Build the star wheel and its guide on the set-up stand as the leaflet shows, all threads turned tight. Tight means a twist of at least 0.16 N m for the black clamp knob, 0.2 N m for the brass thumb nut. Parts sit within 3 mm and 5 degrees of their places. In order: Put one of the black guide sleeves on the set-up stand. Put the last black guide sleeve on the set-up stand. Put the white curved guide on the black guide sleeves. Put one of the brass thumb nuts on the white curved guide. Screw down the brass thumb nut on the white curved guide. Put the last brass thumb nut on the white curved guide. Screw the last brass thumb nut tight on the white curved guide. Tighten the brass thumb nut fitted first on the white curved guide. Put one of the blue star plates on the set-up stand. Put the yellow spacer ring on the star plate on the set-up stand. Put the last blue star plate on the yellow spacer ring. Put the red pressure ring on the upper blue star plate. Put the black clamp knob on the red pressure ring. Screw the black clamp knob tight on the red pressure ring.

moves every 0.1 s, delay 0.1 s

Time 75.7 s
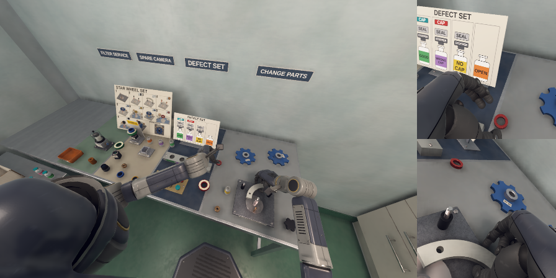C547 R562665328488599497475500597017t515524624i515569626m506543574r490540566l479539560e567632230 L508644356552583521536500407039t515480624i524426625m506426625r490460566l479461560e418616293

Rt500505500i500494500
Rt500505500i500494500
Rt500502499i500497499
Rt501512497i502488496m500500499r500500499l500500499
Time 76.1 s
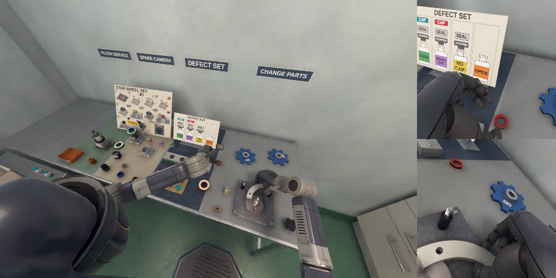C547 R562665328488599497475500597011t515527625i515564626m506543574r490540566l479539560e567632230 L508644356552583521536500407039t515480624i524426625m506426625r490460566l479461560e418616293

R500500499t502522492i504478491m500500497r500500497l500500497
R500496499t503529489i505473488l501500497
R500491499m500500497r500500497
R500482499503500500500i504473488m500500497r500500497l501501497
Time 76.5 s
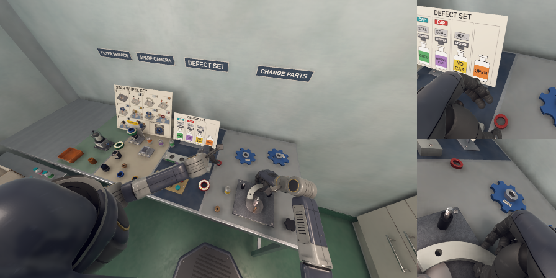C547 R562665328488599497475500597009t515529624i516562625m506543572r490540563l479539557e567632230 L508644356552583520536500407039t515480624i524426625m506426625r490460566l479461560e418616293

R500475498505500499500m500500497
R500472497506500498500m500500497r500500497
R499472498506502498500m500500497r500501497l500500498
R498480499504509499500
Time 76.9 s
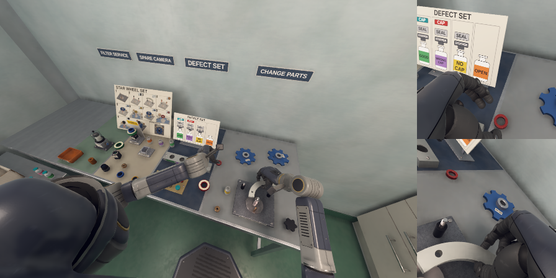C547 R562656328490599504475494597008t515529624i517562625m506544568r490540560l479540554e566632229 L507644356552583521536500407039t515480624i524426625m506426625r490460566l479461560e418616293

R496489499502516499500m500500497r500501497l500501498
R495495500501520499500
R495498500501522500500m500500497r500501498l500501499
R495500500500522500500
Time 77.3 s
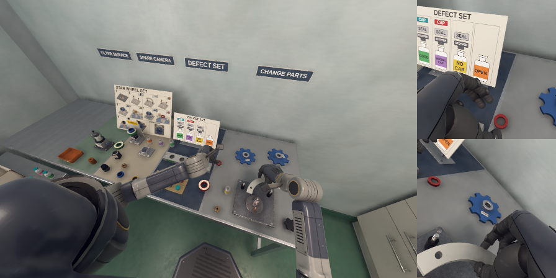C547 R561650328493599509496490599008t515529624i518562625m506544565r490541557l479541552e561633227 L508644356552583520536500407039t515480624i524426625m506426625r490460566l479461560e418616293

R495500500500521500500t505528490m500501499r499501499l500501499
R497499500500517500500
R498499499500511500500
R499499499500506500500
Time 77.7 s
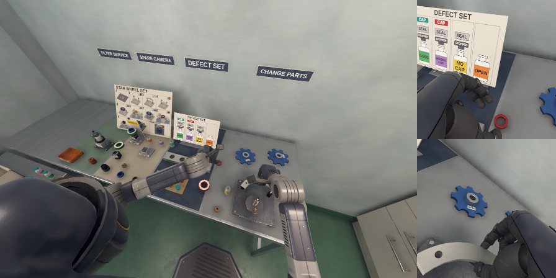C547 R560650328496599511525490596009t515529624i518562625m506544563r490542556l478542551e559634226 L508644356552583520536500407039t515480624i524426625m506426625r490460566l479461560e418616293

R500500499
hold
hold
hold
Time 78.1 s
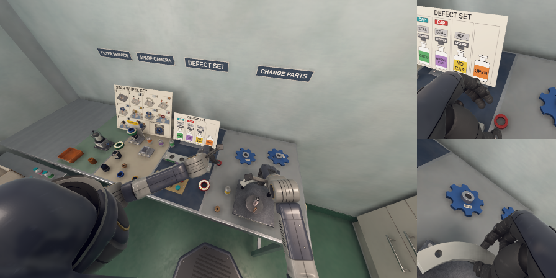C547 R559650328497599511530490595009t515529624i518562625m506545563r490542556l478542551e559634226 L508644356552583521536500407039t515480624i524426625m506426625r490460566l479461560e418616293

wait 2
R501500498
hold
Rt505528489r500501500
R500499499
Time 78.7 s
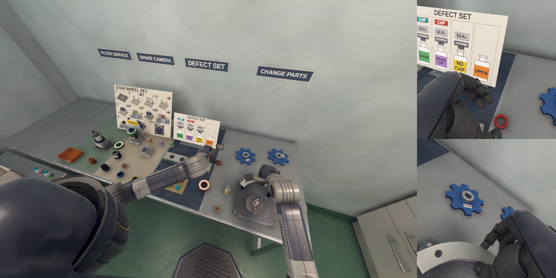C547 R560650328497599511530490595009t515529624i518562625m506545563r490542556l478542551e559634226 L508644356552583520536500407039t515480624i524426625m506426625r490460566l479461560e418616293

hold
R500501499499501500500
R499504498498503499500
R499507498498505499500
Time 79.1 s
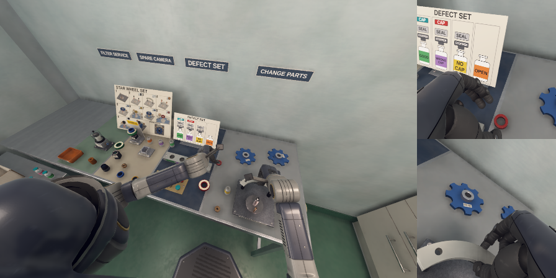C547 R560651328497599510532491594009t516529624i517562625m506545563r490543556l478542551e559634226 L508644356552583520536500407039t515480624i524426625m506426625r490460566l479461560e418616293

R499508498499504499500
R499509499
R499511499
R500512498
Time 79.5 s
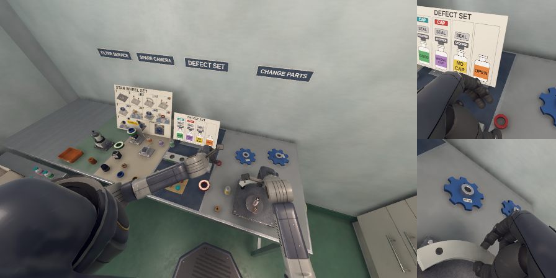C547 R559654328499600509536492593009t516529624i517562625m506545563r490543556l478542551e558634226 L508644356552583520536500407039t515480624i524426625m506426625r490460566l479461560e418616293

R500512498
R500509499
R500504499500501500500
R501501499t503514496i501486495
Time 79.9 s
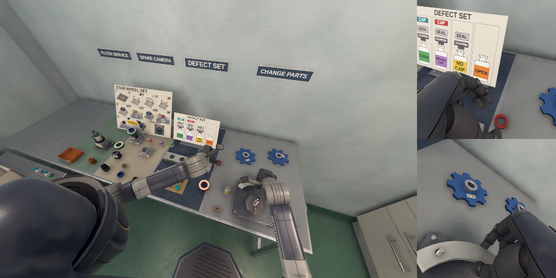C547 R559659328499600509536492593009t516530624i518562625m506545563r490543556l478542551e556634224 L508644356552583520536500407039t515480624i524426625m506426625r490460566l479461560e418616293

Rt500499500i500499500
Rt500498500i500501500
Rt500498500i500503500
Rt500497500i500503500
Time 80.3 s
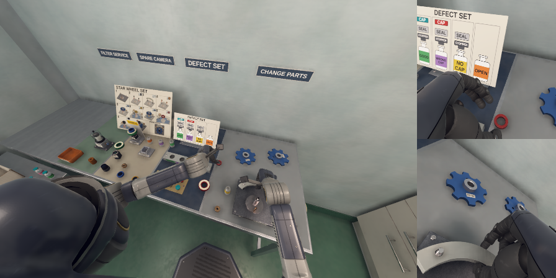C547 R559659328499600509536493593012t516527624i517564626m506545563r490543556l478542551e556634224 L508644356552583520536500407039t515480624i524426625m506426625r490460566l479461560e418616293

Rt500493500i500508500m500499503r500499502l500499501
Rt500492500i499508500m500500506r500500504l501497503
Rt499495500i498506500m500499507r500499505l500499504
Rt499499500m500500506r500499503l500499503
